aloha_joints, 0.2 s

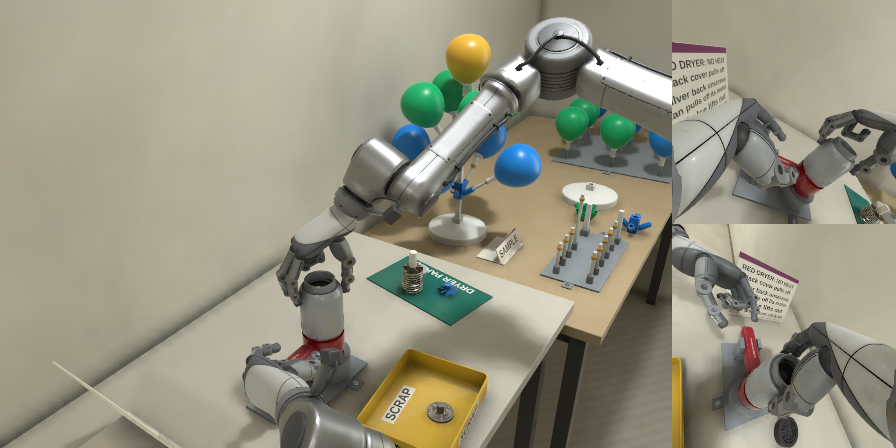R joints 104 36 -107 97 77 -29 45, 690 59 173, 0 -1 -100, 65 76 -1, 67, tips 12 9 134, 26 92 135, 7 93 135, -11 46 60. L joints 17 52 -33 119 17 -27 115, 644 187 151, 32 -89 -34, -94 -34 0, 30, tips 13 -19 134, 16 -82 135, 7 -47 81, -11 -43 72. Torso joints 691. Base. Camera 158 702 735, 54 -70 -46, -80 -59 -4
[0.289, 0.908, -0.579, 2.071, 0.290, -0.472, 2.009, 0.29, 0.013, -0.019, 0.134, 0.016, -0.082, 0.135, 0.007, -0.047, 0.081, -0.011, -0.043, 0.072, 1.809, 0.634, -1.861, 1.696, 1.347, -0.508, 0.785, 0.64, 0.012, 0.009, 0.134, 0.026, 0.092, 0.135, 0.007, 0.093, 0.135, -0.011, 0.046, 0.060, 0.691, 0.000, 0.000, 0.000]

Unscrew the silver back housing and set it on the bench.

[0.292, 0.908, -0.580, 2.072, 0.291, -0.476, 2.010, 0.29, 0.013, -0.019, 0.134, 0.016, -0.083, 0.135, 0.007, -0.047, 0.081, -0.011, -0.043, 0.072, 1.723, 0.634, -1.685, 1.585, 1.739, -0.585, 0.112, 0.50, 0.013, 0.031, 0.132, 0.025, 0.080, 0.135, 0.006, 0.082, 0.134, -0.011, 0.046, 0.060, 0.690, 0.000, 0.000, 0.000]
